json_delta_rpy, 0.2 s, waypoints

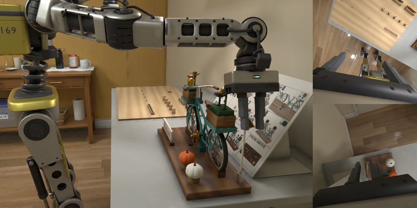R 439 -676 191, -9 -29 -95, -96 27 1, 26. L 355 198 381, 0 0 -100, 0 -100 0, 110. Base. Camera 17 -1057 404, 40 86 -30, 91 -42 1

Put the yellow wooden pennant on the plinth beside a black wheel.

{"right": {"position": {"x": 1.1, "y": 6.5, "z": 26.3}, "rotation": {"roll": 0.0, "pitch": -0.1, "yaw": 0.3}}}
